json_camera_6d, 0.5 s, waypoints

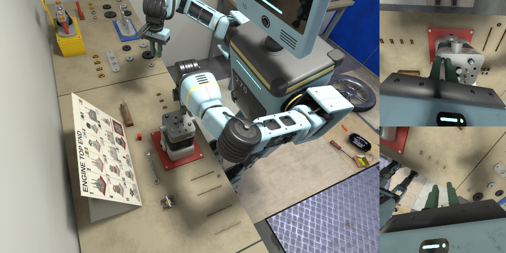R -150 -328 1015, -8 59 80, -93 -34 16, 21. L -27 -67 929, -8 58 81, 21 80 -56, 12. Base. Camera 920, 8 -59 -81
{"right": {"position": [-0.150, -0.328, 1.015], "rotation": [-0.365, 0.734, -0.573, -0.928, -0.338, 0.158], "gripper": 0.021}, "left": {"position": [-0.027, -0.067, 0.929], "rotation": [0.973, -0.128, 0.190, 0.214, 0.802, -0.558], "gripper": 0.012}, "base": [0.000, 0.000, 0.000]}

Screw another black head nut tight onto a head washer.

{"right": {"position": [-0.150, -0.329, 1.015], "rotation": [-0.365, 0.729, -0.579, -0.928, -0.336, 0.162], "gripper": 0.021}, "left": {"position": [-0.028, -0.068, 0.928], "rotation": [0.554, 0.704, -0.444, -0.828, 0.412, -0.381], "gripper": 0.000}, "base": [0.000, 0.000, 0.000]}
